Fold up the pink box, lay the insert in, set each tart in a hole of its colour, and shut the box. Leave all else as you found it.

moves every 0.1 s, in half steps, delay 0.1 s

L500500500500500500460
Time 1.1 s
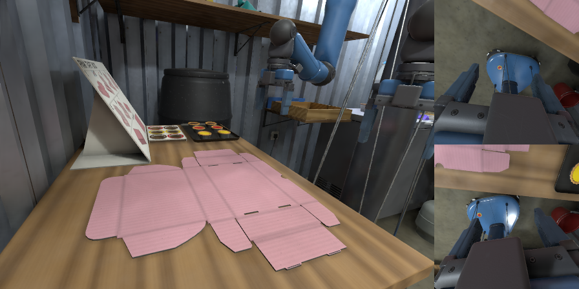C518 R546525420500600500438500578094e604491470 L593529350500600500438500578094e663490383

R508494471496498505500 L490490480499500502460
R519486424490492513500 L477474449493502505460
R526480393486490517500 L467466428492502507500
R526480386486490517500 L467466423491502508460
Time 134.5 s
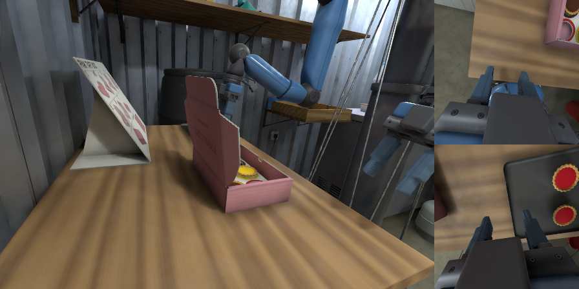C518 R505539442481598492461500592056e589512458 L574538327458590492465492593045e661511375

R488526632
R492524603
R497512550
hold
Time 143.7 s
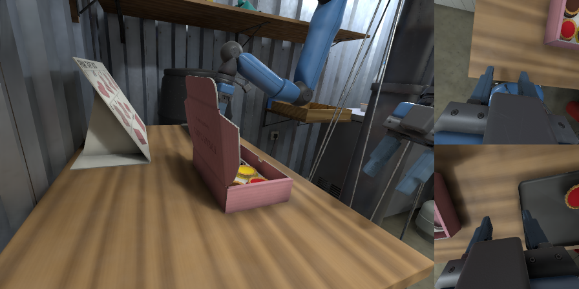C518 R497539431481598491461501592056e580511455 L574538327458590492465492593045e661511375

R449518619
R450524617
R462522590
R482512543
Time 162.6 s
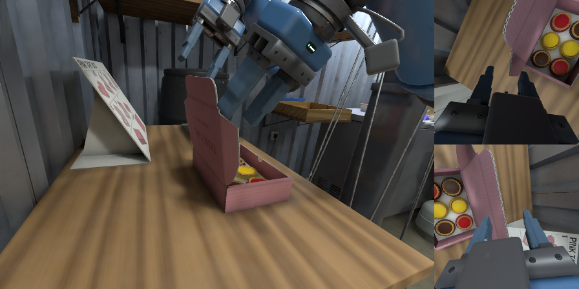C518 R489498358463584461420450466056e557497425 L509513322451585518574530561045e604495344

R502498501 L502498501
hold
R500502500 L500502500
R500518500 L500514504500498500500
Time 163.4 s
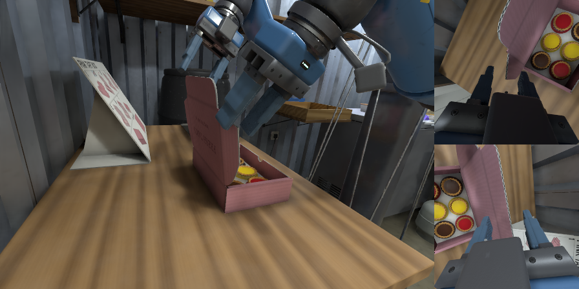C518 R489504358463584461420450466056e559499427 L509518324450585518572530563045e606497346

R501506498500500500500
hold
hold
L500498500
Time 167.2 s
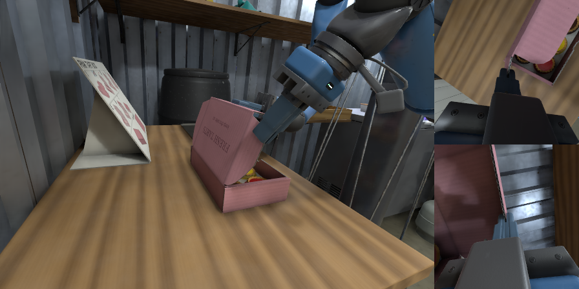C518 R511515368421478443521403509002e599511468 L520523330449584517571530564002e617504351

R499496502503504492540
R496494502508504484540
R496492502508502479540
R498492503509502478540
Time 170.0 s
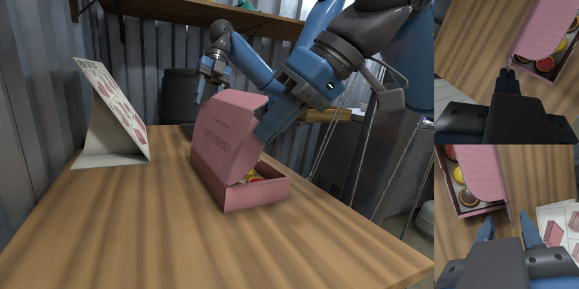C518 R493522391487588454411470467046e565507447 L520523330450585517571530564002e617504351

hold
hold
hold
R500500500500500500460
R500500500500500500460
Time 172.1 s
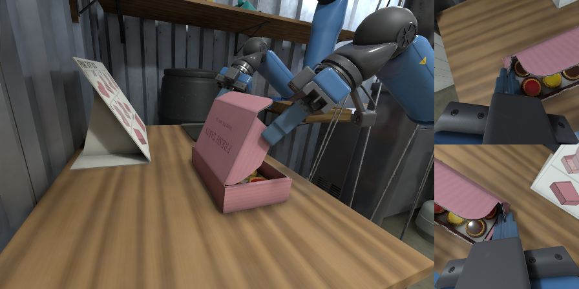C518 R500524391452575455417477551002e589512456 L524525335433574493510519598002e633510362

R515510491478554493500 L502504515516456508500
R514510490478554493500 L500504514516456508500
R512508489478552493500 L500504514518456509500
R510508488478552493500 L499504513518456509500
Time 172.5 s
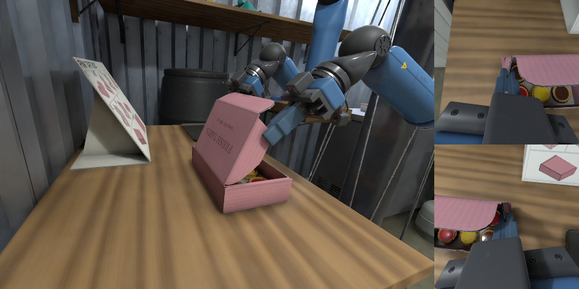C518 R503525389438570466445492583002e594512460 L525526338432570478475507597002e638511365

R513512491480540502500 L503506511511466512500
R516518501484520514500 L511514509502484520500
R519524507486506522500 L518520509492498524500
R518526509488502526500 L520520510490500524500
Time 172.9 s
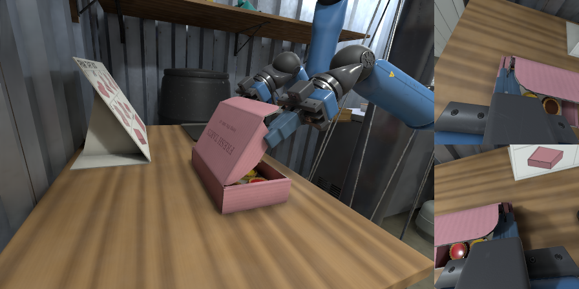C518 R506528388426561471465502594002e597512463 L526528340428561467456497590002e643512367

R516526508488500526500 L518520509490500524500
R515528507488500526500 L516522505490500524500
R512528507490502527500 L514524504491500525500
R512528507490502527500 L514526504490500527500
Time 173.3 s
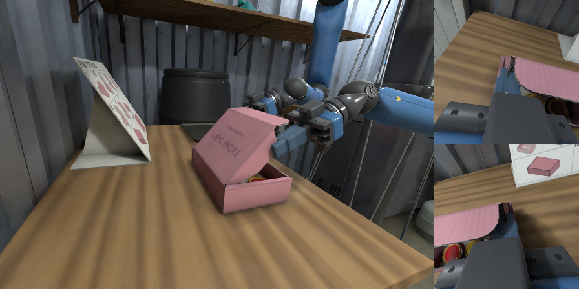C518 R509532389417544467465504593002e604510474 L529532342419545463457497590002e656512368

R511524505493500519500 L510520504493500519500
L505508503
hold
L499498502500500500500
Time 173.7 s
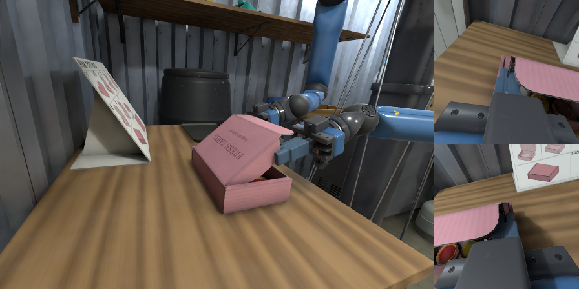C518 R511536390411530465464503593002e605509478 L531536343413531461458496591002e662511368

hold
hold
R500500500500500500500
hold
hold
hold
R500500500500500500538
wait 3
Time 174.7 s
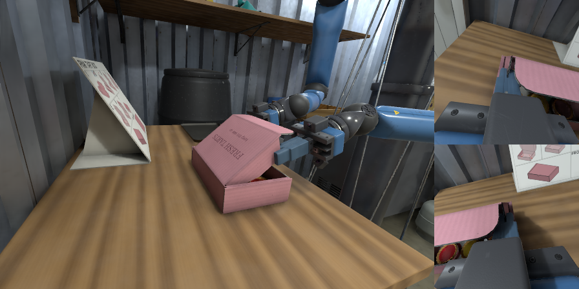C518 R511536390412530465464503593002e606509478 L531536343413531461458496591002e662511368

hold
hold
hold
hold
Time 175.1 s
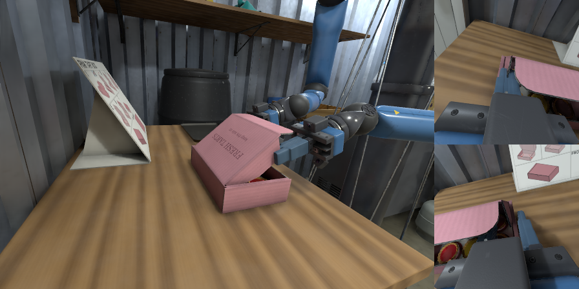C518 R511536390411530465464503593040e606509478 L531536343413531461458496591002e662511368

R510496504
R535490515
R541484533499500497500
R507478561500496493500
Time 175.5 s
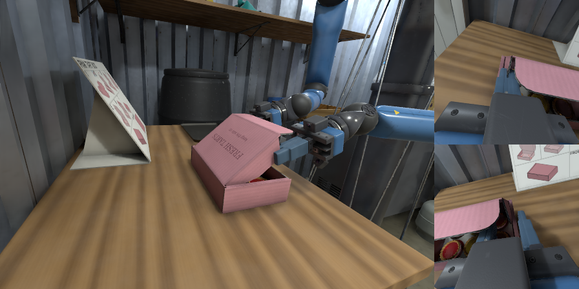C518 R515535391412530465464503593040e606508481 L531536343413532461458496591002e662511368

R476478568501494487500
R472484537500490481500
R478492505499486478500
R479496492500486477500
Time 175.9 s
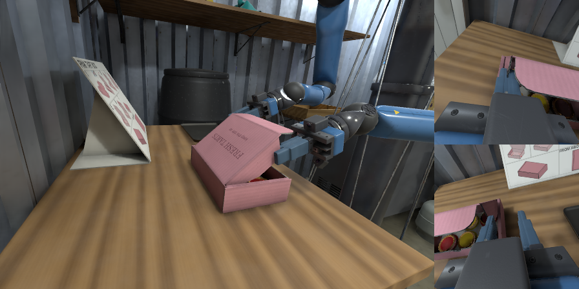C518 R513531403417539461460507591040e617505484 L531536343413531461458496591002e662511368

R480496490502486475500
R479496489501482472500
R472496485502474459500
R464494478502468447500
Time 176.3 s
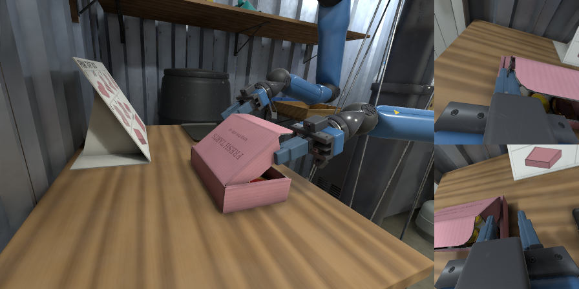C518 R509530401429552453453514587040e615508473 L531536343414532461458496591002e662511368

R460498463502468440500
R455508451503472436500
R454522438504480437500
R456532427507488440500
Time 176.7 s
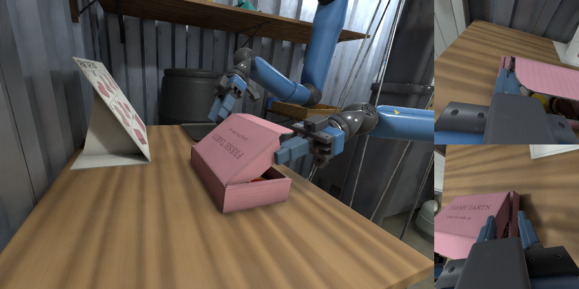C518 R499530393473576441445538574040e585512456 L531536343414532461458496591002e662511368

R471540434507494455500
R489550453505498477500
R504552472503500492500
R505542489
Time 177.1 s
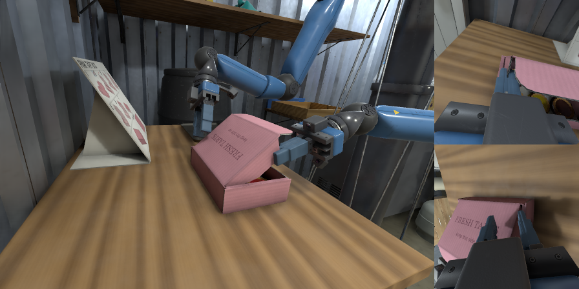C518 R492539379504583444455551573040e562505445 L531536343414532461458496591002e662511368

R504528498500500500500
R507524500
hold
hold
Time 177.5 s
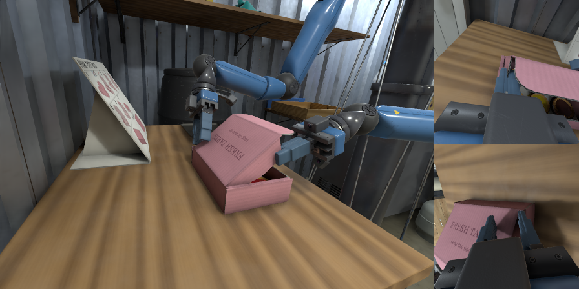C518 R492543378504582443456552573040e561505444 L532536343414532461457496590002e662511368

L496498500501502503520
hold
L496496500499500502500
hold
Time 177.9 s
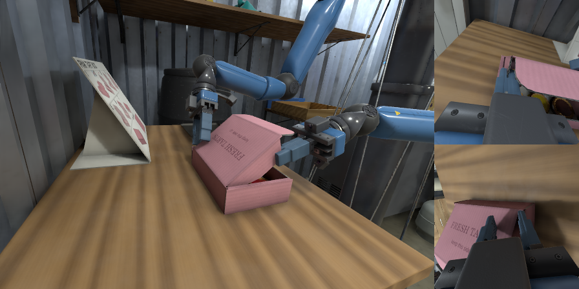C518 R492543378504582443456553573040e561505444 L532537343413532461458496591002e662511368

hold
hold
L514496504
L538486515
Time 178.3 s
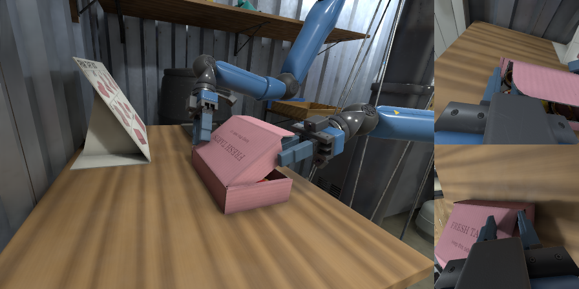C518 R492543378504582443456552573040e561505444 L532536343413531461458496591022e662511368

L560480521500498500500
L576482522
R506520499506500502500 L571486530506506494500
R506522499516502505500 L554488546516518486500
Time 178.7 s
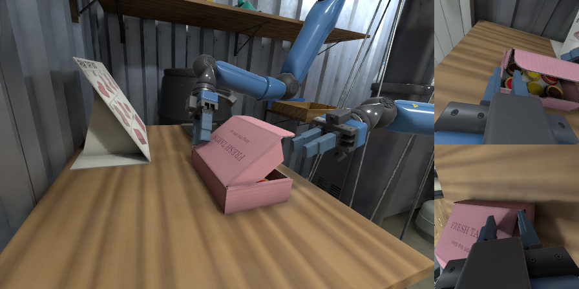C518 R492543378504583444456552573040e561505444 L546532348414532461458496590022e674509367

R506524499522504507500 L529492556522528483500
R506524499520504506500 L504498554526532481500
R506522499517502506500 L488498554524532480500
R506522499517502506500 L480498558523532482500
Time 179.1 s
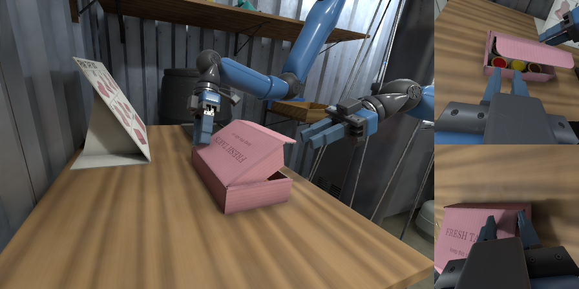C518 R492544377498589455456539581040e562505442 L552531360413548485475484596022e683506367

R506524499521504508500 L476500565525534483500
R506522499519504507500 L472498563522532488500
R506522499512502503500 L467502548510522499500
L464506534499510509500
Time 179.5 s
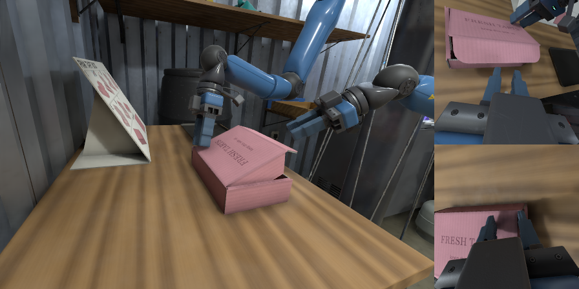C518 R492545377491594467456526586040e563504439 L547530373418556513495471596022e674509369

L463508529496502514500
L470506521496500514500
L485504509
hold
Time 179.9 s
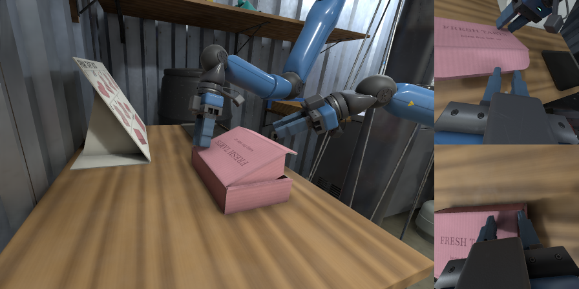C518 R492545377491594467456526586040e563504439 L540531379414549514500474596022e670510367

hold
L498500499
hold
L491506499
R506518502503500499500 L476518504
L466528505
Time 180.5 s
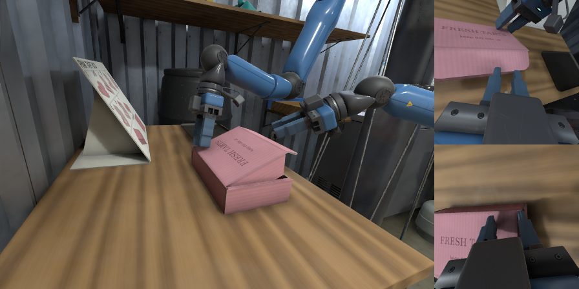C518 R492545377491594467456526586040e563504439 L539532379414549514500474596022e669510367

R504520500503502499500 L472532499499500502500
L474530493498502503500
L471528489497502505500
L470522488499500502500
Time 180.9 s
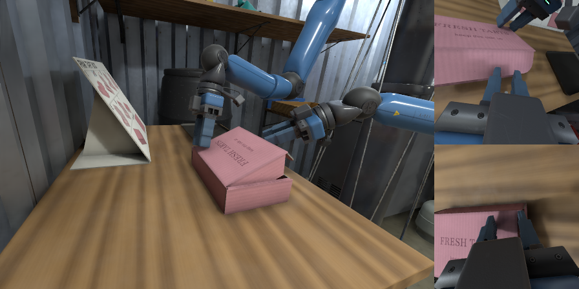C518 R492545377491594468457525587040e563504439 L535538380414549513500474597022e664511367

R507520500503500499500 L476512490505500492500
L481506493509500482500
L483502494508500479500
R506520502506500499500 L484504495509500478500
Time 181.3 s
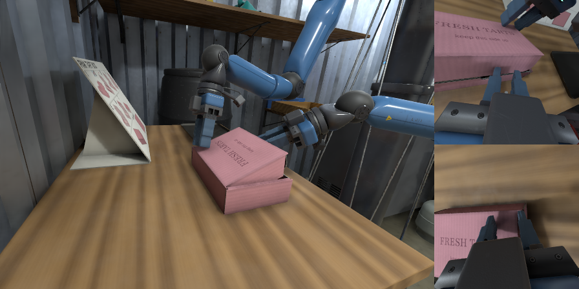C518 R492545377490594468457524587040e563504439 L530542378417553515499472596022e659512368

R504520500511502502500 L491510499512500474500
R504522500514502504500 L497516501513500472500
R504522500516502505500 L502518501512500474500
R503522499514504504500 L503514502510502480500
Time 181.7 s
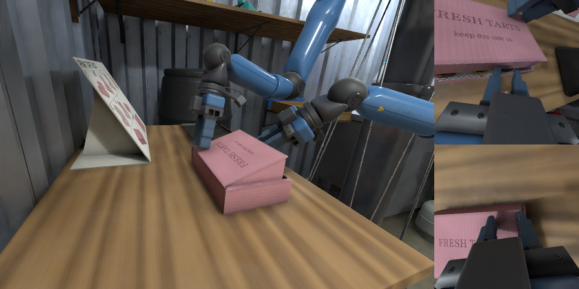C518 R492545377488596474457519588040e563504438 L530544378428567519493465593022e651512368

R503522499511502502500 L502508501506502487500
R503522499508500503500 L503500502503500492500
L511494505503500492500
R502518501503502502500 L517482503505500492500
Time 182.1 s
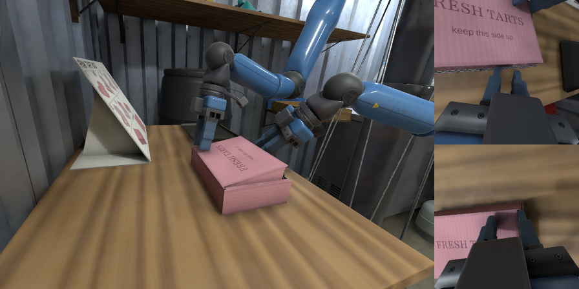C518 R492546377485597480458512590039e563504436 L531545378436573523489461592022e648512368

L513462494505500492500
L501454484504500490500
L477462476504500490500
L458478473
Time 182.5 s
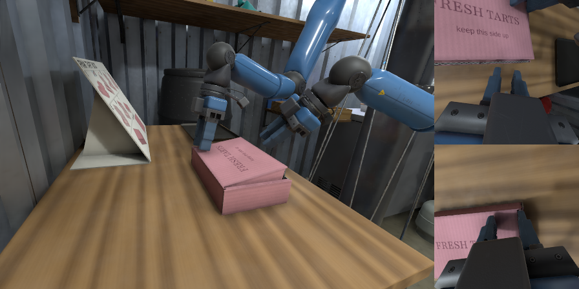C518 R492546377485597481458511590039e563504436 L534538377441577525486459590022e646512368

L447498471
L451516476501500498500
L471532486
L489540495
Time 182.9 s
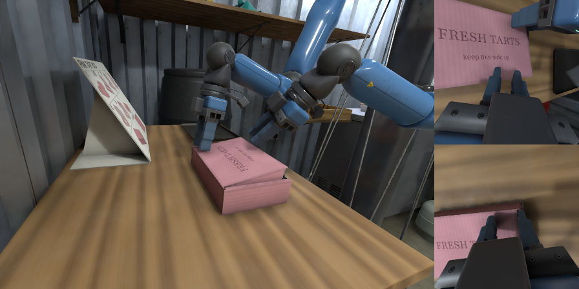C518 R492546377485597481458511590039e563504436 L524537372443578527485458590022e634510366

L498536499
L498528499
hold
R500516500501500498500
